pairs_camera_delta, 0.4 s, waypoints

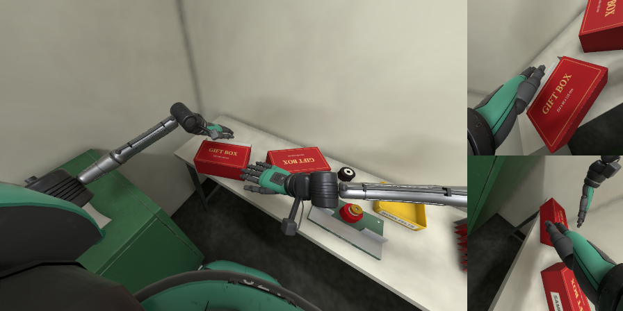R 113 121 521, 10 48 87, -79 -49 37, 30, tips 55 104 74, 27 143 97, 5 154 102, -17 145 97, -40 123 85. L -76 -33 639, -5 68 74, -61 56 -56, 30, tips 55 -104 74, 26 -143 96, 4 -154 101, -18 -145 97, -40 -123 86. Base. Head 15 45. Camera 1354, -2 -66 -75

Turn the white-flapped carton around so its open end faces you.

R: position x=+18 y=+29 z=-23 rotation rx=-11.4 ry=+3.8 rz=+14.3 grip=-1 thumb thumb_x=+0 thumb_y=+0 thumb_z=+0 index index_x=+0 index_y=+0 index_z=+1 middle middle_x=+0 middle_y=+0 middle_z=+0 ring ring_x=+0 ring_y=+0 ring_z=+0 little little_x=+0 little_y=+0 little_z=+0 | L: position x=+33 y=+7 z=-2 rotation rx=+1.9 ry=-13.8 rz=-20.8 grip=+1 thumb thumb_x=+0 thumb_y=+0 thumb_z=+0 middle middle_x=+0 middle_y=+0 middle_z=+0 ring ring_x=+0 ring_y=+0 ring_z=+0 little little_x=+0 little_y=-1 little_z=-1 | base forward=+0 left=+0 turn_left=+0.0
